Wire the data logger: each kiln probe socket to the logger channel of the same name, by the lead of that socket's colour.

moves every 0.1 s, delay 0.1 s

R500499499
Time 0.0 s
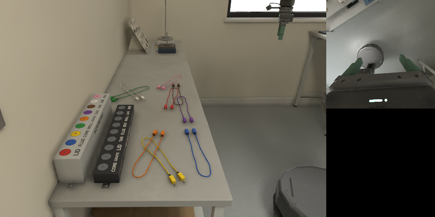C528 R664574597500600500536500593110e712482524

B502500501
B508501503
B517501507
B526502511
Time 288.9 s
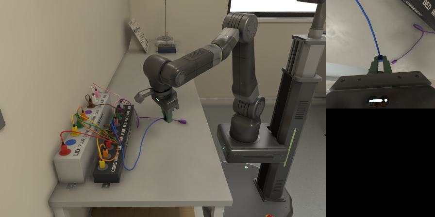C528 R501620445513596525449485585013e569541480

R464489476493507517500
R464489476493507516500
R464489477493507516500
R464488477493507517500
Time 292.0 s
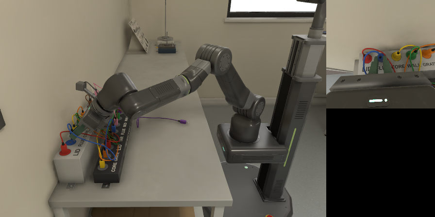C528 R424614412429570501501499600013e543566460

R493499503
hold
R500500501
R501502501
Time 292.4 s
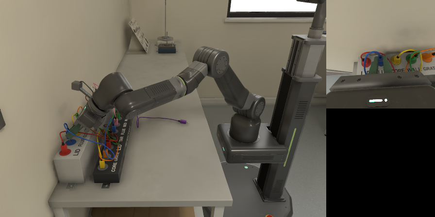C528 R421614413429570501501499600013e541568460

R501504501
R501504501
R501503501
R501502501
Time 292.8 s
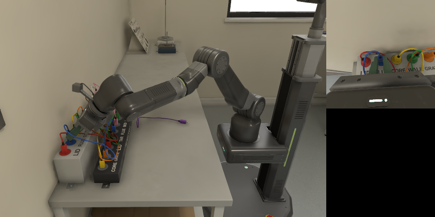C528 R421616412428570501501500600013e541568460

R501502501
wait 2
R500506501500500499500
R500511501500500498500
R499513501
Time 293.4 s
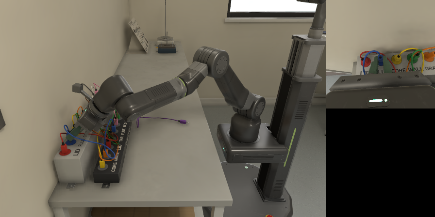C528 R421616412428570501501500600013e541568460

R499515501500500498500
R499515501
R499512501
hold
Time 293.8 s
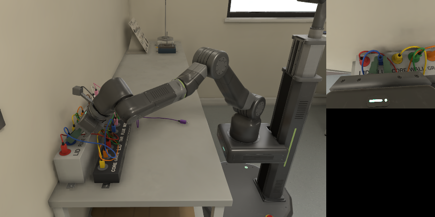C528 R421618413429570500501500600013e540569460

R499511501
R500505501
R501498501501501500500
R501497501
R501497501500500501500
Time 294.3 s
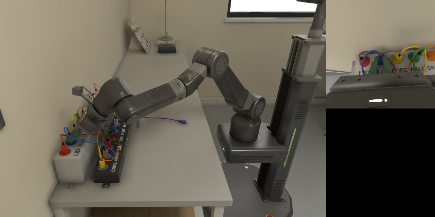C528 R421618412429570502502499600013e541569460

hold
hold
R501497501500500500510
R501497501500500500509
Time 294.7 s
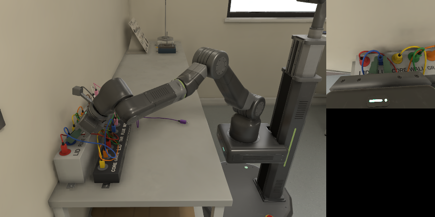C528 R421618413429570501501499600013e541568460

hold
hold
R502498501
R506495501
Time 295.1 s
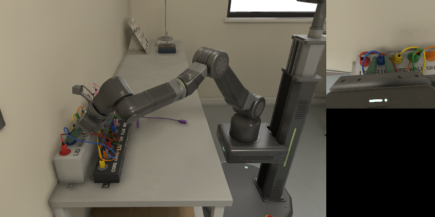C528 R421617413429570501501499600022e541568460

R511488502
R520479503499500499500
R527474506499501497500
R533476512498502493500
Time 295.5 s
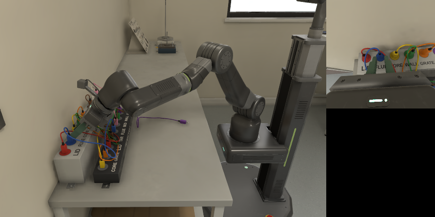C528 R427612413429571501502500600022e544564461

R535484518496503488500
R535492524495504484500
R534500528496505482500
R533506530496505482500
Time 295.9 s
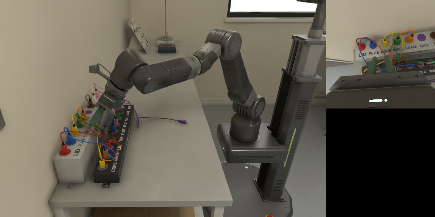C528 R442606421444583500507505600022e553554468

R531509532495505482500
R531510534495505481500
R531510534495505481500
R531510533495505482500
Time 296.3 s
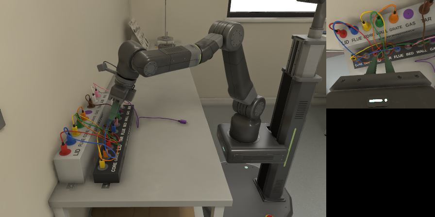C528 R455610435468595497516509598022e556548477

R531510533495505482500
R531510533495505481500
R530509532495505481500
R530509532496504482500
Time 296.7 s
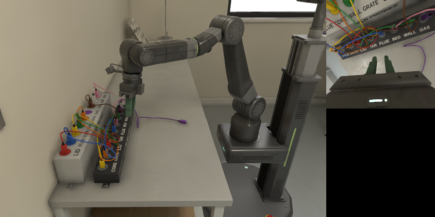C528 R468615449493599491526511596022e558544485

R531508533496504482500
R531508533495505482500
R530508532495505482500
R530507532495505482500
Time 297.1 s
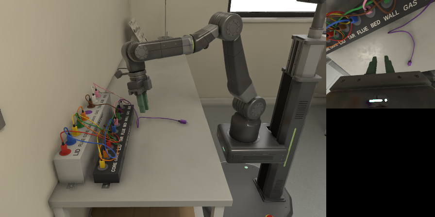C528 R481619462519597483535510593022e559542492

R531507532495505482500
R531507532496504482500
R530507532496504482500
R529508531495505482500
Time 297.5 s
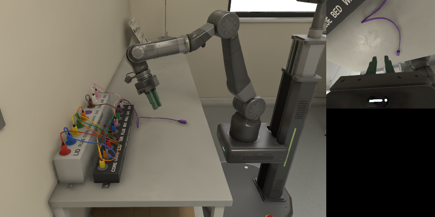C528 R494622476542587474544506590022e558541499

R528510530495505482500
R525517527497503485500
R521522523498502489500
R516520516499501494500
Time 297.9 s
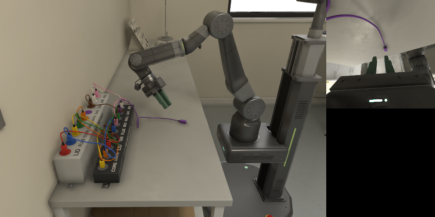C528 R505628488559573466550500587022e554542505

R511515511500501497500
R505508505
R502503502500500500500
R501500500
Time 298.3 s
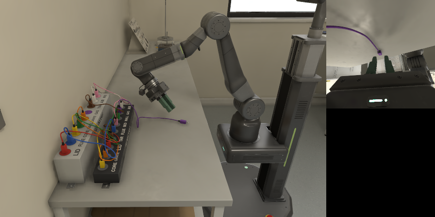C528 R509634492562570464551499586022e552543507

hold
hold
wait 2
R508503496500497500500
R516507490500494500500
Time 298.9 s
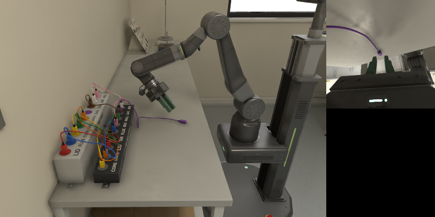C528 R509634492562570465551499586022e552543507

R523512484500491500500
R527515483500489500500
R522517487500491500500
R513516493500495500500
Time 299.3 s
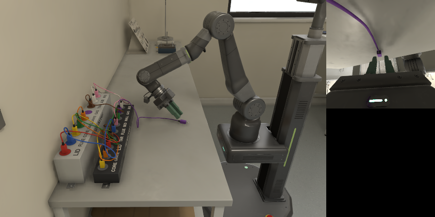C528 R519640485566570474538499592022e554543503

R505513497
R502508499
R501504500
hold
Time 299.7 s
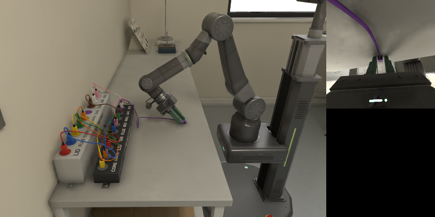C528 R521645484567570475536499593022e553544500

hold
R501501500500500500478
hold
hold
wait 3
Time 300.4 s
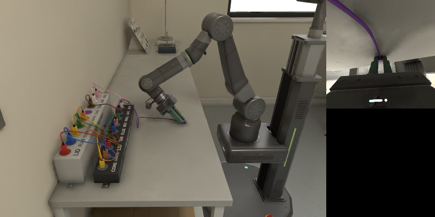C528 R520645483567570475536500593013e553544500

R501496502
R502487502
R501478501
R501475500
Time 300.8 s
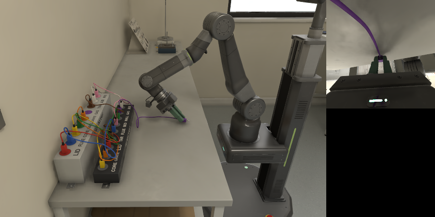C528 R521641484567570475536499593013e554543501

R500481500
R501491500
hold
hold
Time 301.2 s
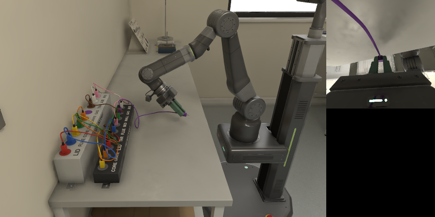C528 R521635484567570475536499593013e558541502

R496497500500500503500
R490493498501499507500
R482488496502498511500
R476484494503497515500
R471481493503497518500
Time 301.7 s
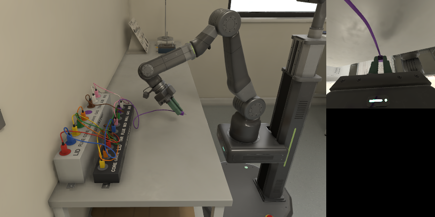C528 R516632483561576477534501594013e560540502

R468480493503497519500
R466483493504497519500
R465486493504496519500
R463490493503496519500
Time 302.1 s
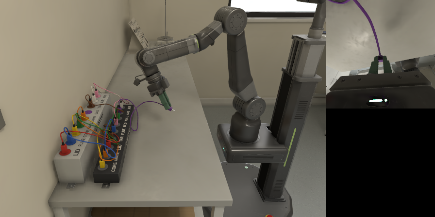C528 R502625480539591484529504596013e565538500

R461492494503497519500
R460493494503497519500
R461493493503497519500
R461493493504497519500
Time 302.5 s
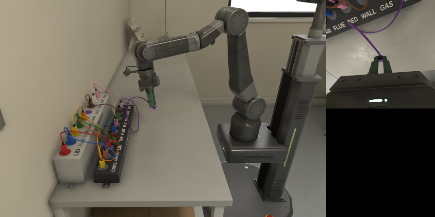C528 R485621477513599491522506597013e565538498

R460493493504496519500
R460492493503496519500
R460492494503497519500
R460491494503497520500
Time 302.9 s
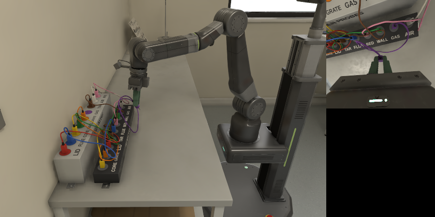C528 R467618474486599496515506599013e564539496

R460491493504496520500
R461491493504496519500
R461491493503497519500
R461490493503497519500
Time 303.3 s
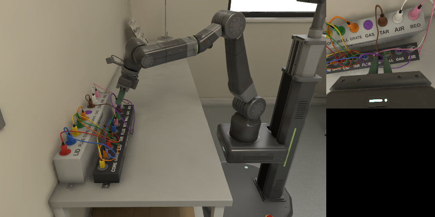C528 R450614471459591500509504600013e561541493

R461491493503496519500
R461492493503497518500
R462493493503498515500
R469499494502498510500
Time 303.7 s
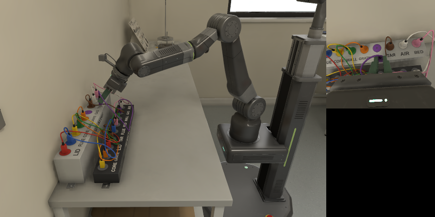C528 R433610467436577501503501600013e556544490

R477506497500499505500
R487508499
R494507500500500501500
R499504501
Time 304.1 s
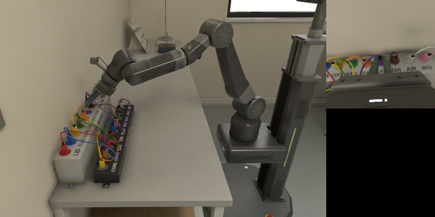C528 R422611465430571501501500600013e549548488

hold
hold
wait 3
R501498501
hold
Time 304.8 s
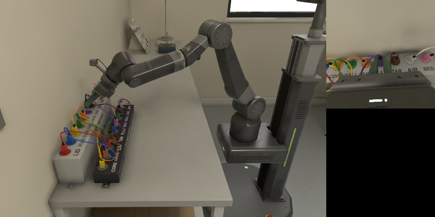C528 R421613465429571501501499600013e548549488

hold
hold
R502501500
R502502499499500501500
R502504499
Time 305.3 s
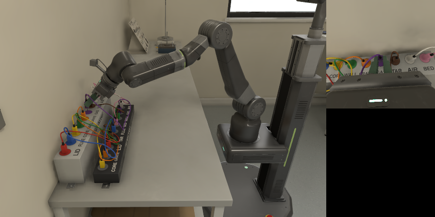C528 R421613465429571501501499600013e549549488

R501505500
R501505500
R501504501
R501502501
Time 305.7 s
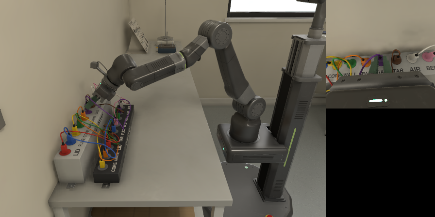C528 R421615465429570501501500600013e548549487

hold
R501501501
hold
R501502501
R500505501500500499500
R500510501500500498500
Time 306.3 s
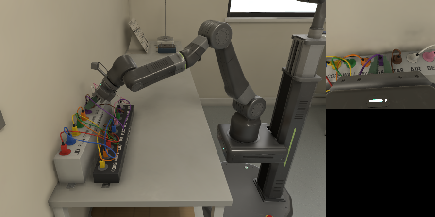C528 R421616465428570501501500600013e548549487

R500512501500500498500
R499514501500500498500
R499512501
R499512501500500497500
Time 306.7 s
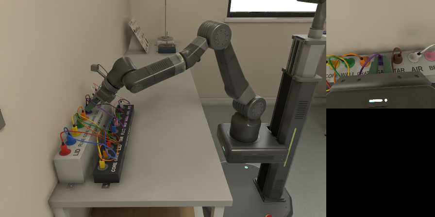C528 R421618465429570500501500600013e547550487

hold
R499511501
R500505501501500499500
R501498501501500501500
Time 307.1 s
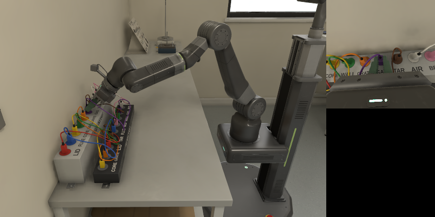C528 R421618465429571500501500600013e547550487

R502497501
hold
hold
R501497501500501500510
R501497501500501500509
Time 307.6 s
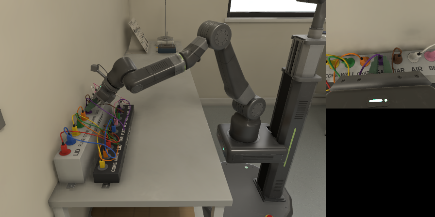C528 R421618465429570501501500600013e548549487

hold
hold
hold
R501500501
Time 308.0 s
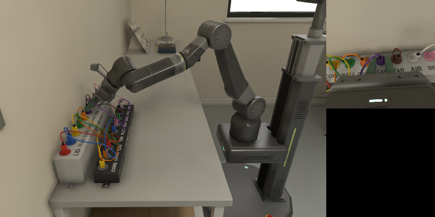C528 R421617465429570501502500600023e548549487

R504497501
R508491501
R516482501
R526475501
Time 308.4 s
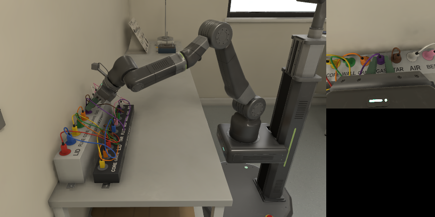C528 R423615465429570502502500600022e549548488

R536472500
R543475500500500498500
R545474501500500497500
R543469501500500497500
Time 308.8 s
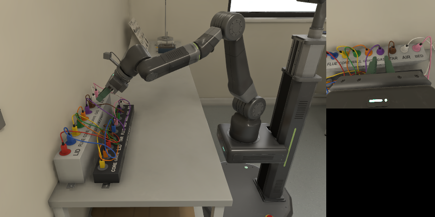C528 R437605465429571501502500600022e563540492

R541468501500500497500
R539471500500500497500
R534478501
R526487501500500498500
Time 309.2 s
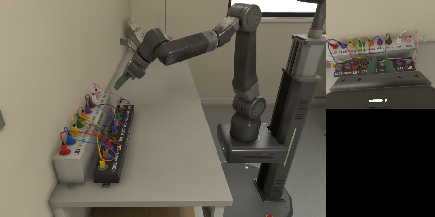C528 R455592465432574501501499600022e578534497

R516496501
R507499500
hold
hold
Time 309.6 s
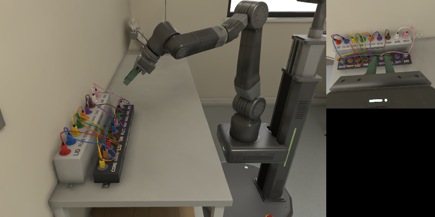C528 R462589465433575501501499600022e584532500

hold
hold
hold
R500500500
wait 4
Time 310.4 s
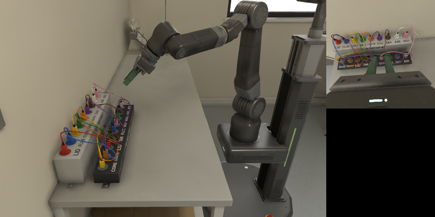C528 R462589464434575501501499600022e584533500

hold
hold
hold
hold
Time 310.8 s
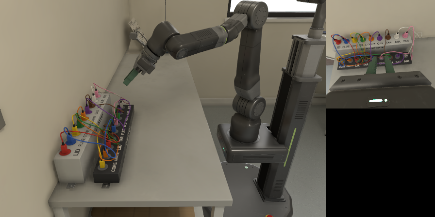C528 R462589464434575501501499600022e584533500

hold
hold
hold
hold
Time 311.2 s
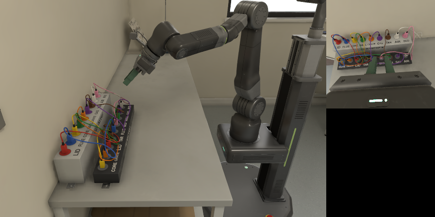C528 R462589464434575501501499600022e584533500

done
